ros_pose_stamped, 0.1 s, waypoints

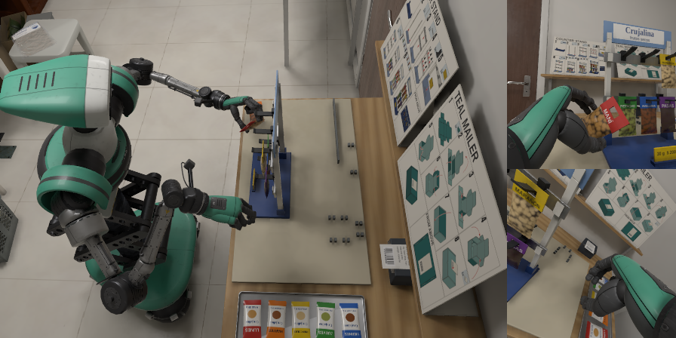R 545 -256 1033, 26 0 -97, 97 0 26, 30, tips 15 24 125, 23 69 125, 7 69 125, -10 40 66, -21 39 59. L 555 185 930, 58 -70 -41, -70 -17 -69, 51, tips 14 -6 124, 24 -72 126, 6 -72 125, -10 -43 56, -22 -42 51. Base. Camera 685 -817 2079, -9 57 -82, 100 4 -7
right_pose: {position: {x: 0.5452, y: -0.2561, z: 1.0332}, orientation: {x: 0.702, y: 0.700, z: 0.094, w: 0.090}}
right_gripper: {position: 0.0301}
right_thumb: {thumb_x: 0.0152, thumb_y: 0.0241, thumb_z: 0.1245}
right_index: {index_x: 0.0234, index_y: 0.0690, index_z: 0.1255}
right_middle: {middle_x: 0.0066, middle_y: 0.0694, middle_z: 0.1251}
right_ring: {ring_x: -0.0097, ring_y: 0.0401, ring_z: 0.0660}
right_little: {little_x: -0.0211, little_y: 0.0390, little_z: 0.0592}
left_pose: {position: {x: 0.5548, y: 0.1852, z: 0.9303}, orientation: {x: 0.541, y: -0.643, z: 0.542, w: 0.004}}
left_gripper: {position: 0.0515}
left_thumb: {thumb_x: 0.0144, thumb_y: -0.0056, thumb_z: 0.1243}
left_index: {index_x: 0.0240, index_y: -0.0719, index_z: 0.1257}
left_middle: {middle_x: 0.0062, middle_y: -0.0723, middle_z: 0.1252}
left_ring: {ring_x: -0.0101, ring_y: -0.0431, ring_z: 0.0558}
left_little: {little_x: -0.0219, little_y: -0.0422, little_z: 0.0512}
base: {forward: 0.0000, left: 0.0000, turn_left: 0.000}

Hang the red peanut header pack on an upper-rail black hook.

right_pose: {position: {x: 0.5452, y: -0.2555, z: 1.0327}, orientation: {x: 0.704, y: 0.698, z: 0.090, w: 0.093}}
right_gripper: {position: 0.0292}
right_thumb: {thumb_x: 0.0152, thumb_y: 0.0243, thumb_z: 0.1245}
right_middle: {middle_x: 0.0066, middle_y: 0.0687, middle_z: 0.1256}
right_ring: {ring_x: -0.0098, ring_y: 0.0402, ring_z: 0.0659}
right_little: {little_x: -0.0209, little_y: 0.0390, little_z: 0.0592}
left_pose: {position: {x: 0.5514, y: 0.1500, z: 0.9853}, orientation: {x: 0.634, y: -0.459, z: 0.622, w: 0.021}}
left_gripper: {position: 0.0372}
left_thumb: {thumb_x: 0.0154, thumb_y: -0.0197, thumb_z: 0.1234}
left_index: {index_x: 0.0232, index_y: -0.0647, index_z: 0.1240}
left_middle: {middle_x: 0.0065, middle_y: -0.0671, middle_z: 0.1232}
left_ring: {ring_x: -0.0102, ring_y: -0.0434, ring_z: 0.0556}
left_little: {little_x: -0.0212, little_y: -0.0414, little_z: 0.0517}
base: {forward: -0.0003, left: 0.0000, turn_left: 0.000}
